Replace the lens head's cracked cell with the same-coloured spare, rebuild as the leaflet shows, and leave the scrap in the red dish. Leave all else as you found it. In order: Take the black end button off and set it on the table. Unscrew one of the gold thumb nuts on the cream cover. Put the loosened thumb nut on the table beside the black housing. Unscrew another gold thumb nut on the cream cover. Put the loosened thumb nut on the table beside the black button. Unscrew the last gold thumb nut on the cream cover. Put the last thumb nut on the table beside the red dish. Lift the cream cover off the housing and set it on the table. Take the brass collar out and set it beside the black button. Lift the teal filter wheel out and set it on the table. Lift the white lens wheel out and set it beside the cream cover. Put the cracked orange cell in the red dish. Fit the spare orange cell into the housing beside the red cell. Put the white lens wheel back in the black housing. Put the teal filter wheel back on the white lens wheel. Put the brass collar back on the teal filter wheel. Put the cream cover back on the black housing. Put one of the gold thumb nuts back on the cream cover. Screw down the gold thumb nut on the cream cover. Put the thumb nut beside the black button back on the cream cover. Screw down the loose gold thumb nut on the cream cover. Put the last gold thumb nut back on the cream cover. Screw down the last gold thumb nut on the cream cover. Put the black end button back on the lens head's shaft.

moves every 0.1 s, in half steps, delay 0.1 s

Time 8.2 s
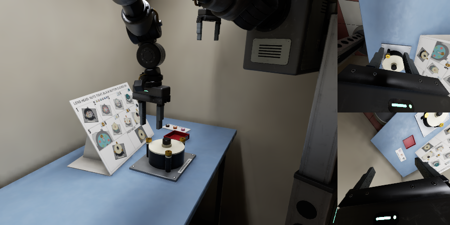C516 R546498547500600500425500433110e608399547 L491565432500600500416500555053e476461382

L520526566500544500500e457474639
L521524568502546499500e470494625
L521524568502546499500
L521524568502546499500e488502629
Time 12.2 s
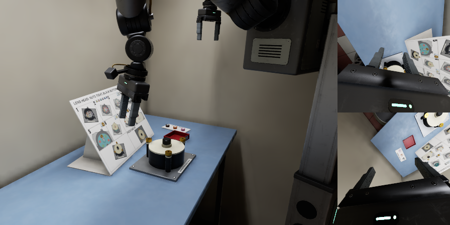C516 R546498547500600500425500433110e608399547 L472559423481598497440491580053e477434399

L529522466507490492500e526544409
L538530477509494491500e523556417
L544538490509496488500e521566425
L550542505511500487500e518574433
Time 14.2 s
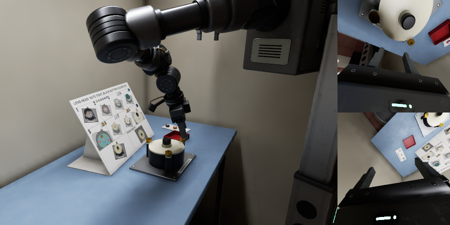C516 R546498547500600500425500433110e608399547 L519581463529594521502478597053e471497396

L499486532500540513500e475480584
L494486526499540514500e478470585
L487484523497536515500e479462579
L480484518498534517500e486460571
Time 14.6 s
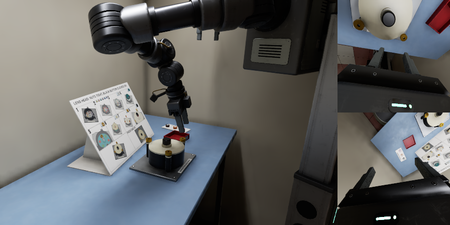C516 R546498547500600500425500433110e608399547 L518578469525596513531479593053e466493413

L476482515498532517500e490460562
L473482513496530518500e490458558
L471482509495526516500e496456555
L470482507495522516500e500458550
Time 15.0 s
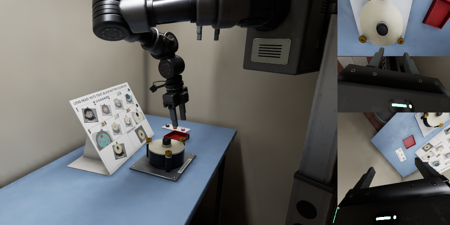C516 R546498547500600500425500433110e608399547 L513575472515599507553486584053e463485426

L472482506494520515500e498458542
L473484505494518515500e500464541
L475486504496514514500e502470533
L479488502497510511500e503470526
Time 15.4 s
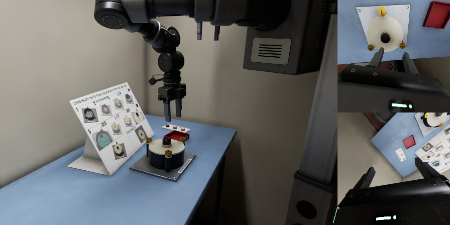C516 R546498547500600500425500433110e608399547 L508572474506600502565495576053e463476435

L482488501498508508500
L488492499497506506500
L493496499497504504500
hold
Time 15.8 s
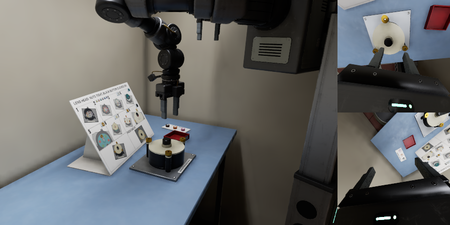C516 R546498547500600500425500433110e608398548 L504570474500600500569500572053e464472439

hold
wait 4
L499500498
hold
hold
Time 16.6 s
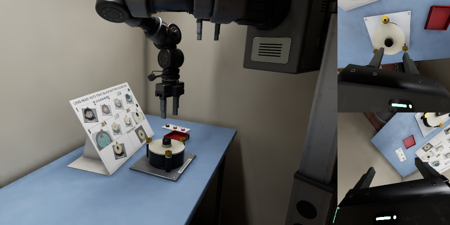C516 R546498547500600500425500433110e608398548 L504570474500600500569500572053e464472439

hold
L500514496500516500500
L497532490500534500500
L493554483500558500500
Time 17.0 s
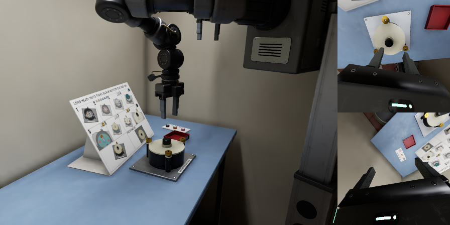C516 R546498547500600500425500433110e608398548 L504571473500600500574500567053e463474438

L490568478501572502500e496550475
L490562478501566502500e499544478
L494544485502548499500e501528481
L499522494502526499500e500514487
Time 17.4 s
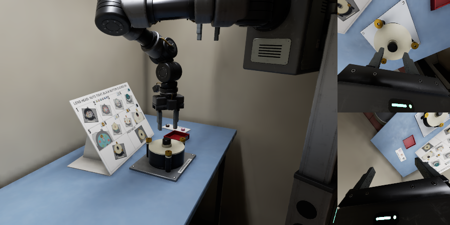C516 R546498547500600500425500433110e608399547 L502583469500600500595500530053e463482434

L501508497
hold
hold
hold
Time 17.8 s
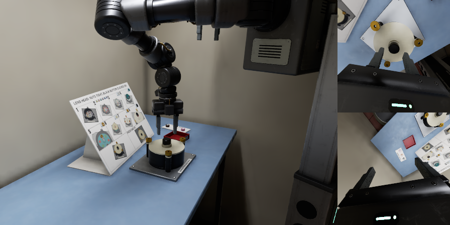C516 R546498547500600500425500433110e608399547 L502585469500600501597500523053e463483433

L501520502
L501540502
L501548502
L499540503
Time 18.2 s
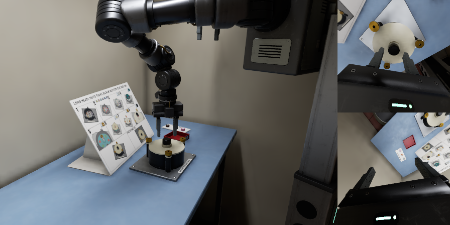C516 R546498547500600500425500433110e608399547 L502589469500600500597500523053e464486434

L501524502
hold
hold
hold
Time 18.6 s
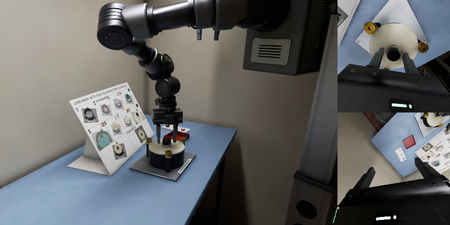C516 R546498547500600500425500433110e608399547 L502595469500600501597500523053e464490434

L500498500500500500460
L500500500500500500460
L500500500500500500460
L500500500500500500460
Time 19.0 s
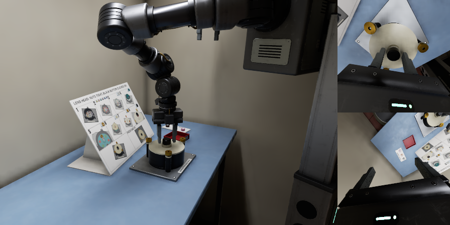C516 R546498547500600500425500433110e608399547 L502594469500600501597500523034e464490434

L500498500500500500467
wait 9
L500488500
L500478500
L498468496
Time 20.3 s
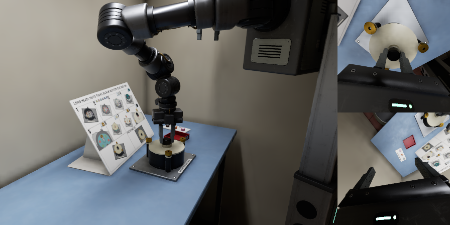C516 R546498547500600500425500433110e608399547 L502594469500600501597500523033e464490434

L493468488
L481484469498504501500
L468506449500506500500e504506423
L453526425500508500500e509516386
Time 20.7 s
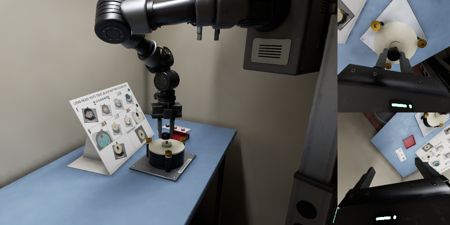C516 R546498547500600500425500433110e608399547 L500588467500600500598500522033e464486430

L442538409500510500500e516512373
L436546398500512500500e523506374
L438552402500512500500e525504395
L450564420501508502500e526520422
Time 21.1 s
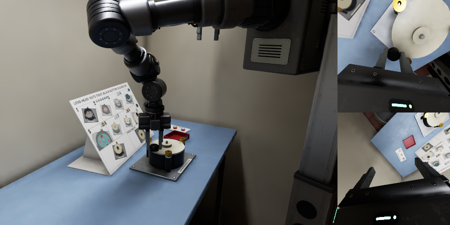C516 R546498547500600500425500433110e608399548 L490595450500600500599500515033e466488407

L464574447501506502500e518530461
L480572468e510536490
L490562485
L498544496
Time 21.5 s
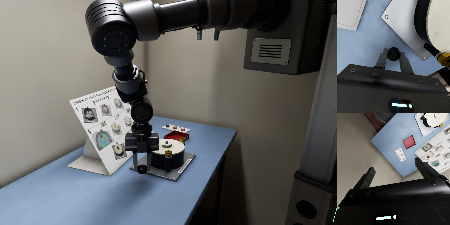C516 R546498547500600500425500433110e608399547 L481609437500600500599500511033e470493397

L500528500
L501512502
L501504502500502500512
hold
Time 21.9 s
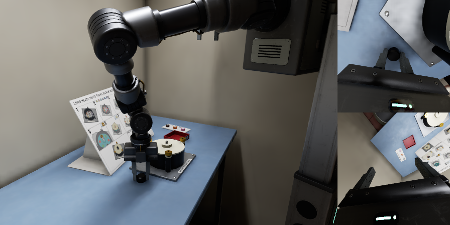C516 R546498547500600500425500433110e608399547 L481616437500600500599500511033e470497399

hold
hold
hold
hold
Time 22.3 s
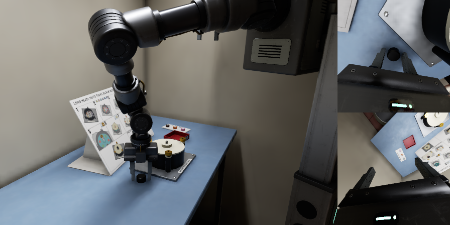C516 R546498547500600500425500433110e608399547 L481616437500600500600500510045e470497399

L502482499
L501460502500502500500
L499436512500512500500
L503422526500528500490
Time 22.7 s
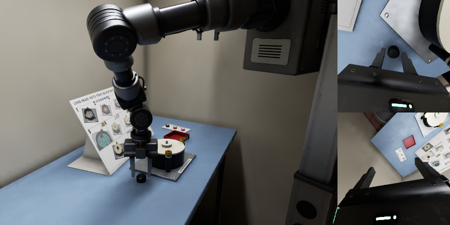C516 R546498547500600500425500433110e608399547 L481611437500600500600500509045e470495398

L505426559500560500500
L507438589500590500500e476476572
L508450612498610501500e470482605
L507456617498618501500e475484614
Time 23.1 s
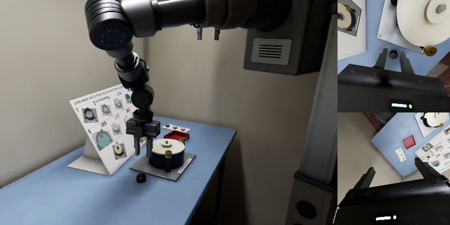C516 R546498546500600500425500433110e608399547 L482597450500600501593501463035e468489402

L507460614498618501500e482484614
L506462604498608501500
L506468579500584500500
L506478553500556500500
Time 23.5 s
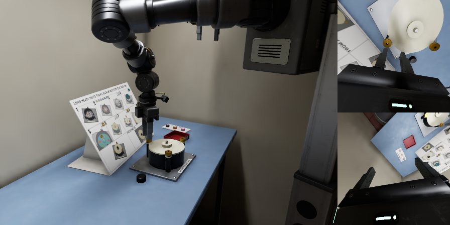C516 R546498547500600500425500433110e608399547 L483589474500600500534500406035e463484427

L504490528500528500500
hold
hold
hold
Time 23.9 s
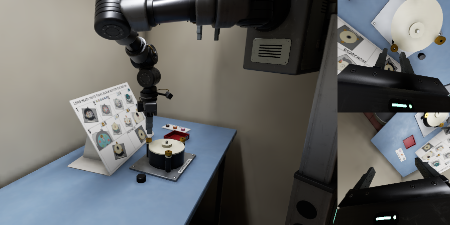C516 R546498547500600500425500433110e608399547 L484587477500600500522500402035e463484431

L499500498500500500500
hold
hold
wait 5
L502522499
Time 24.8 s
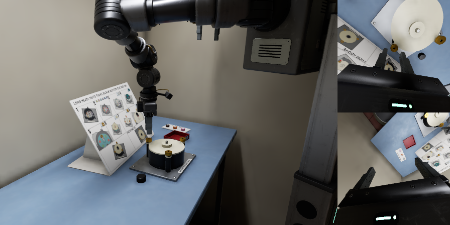C516 R546498547500600500425500433110e608399547 L484587477500600500522500402035e463484431

L504544498
L504550498500502500500
L500542500
L501524502
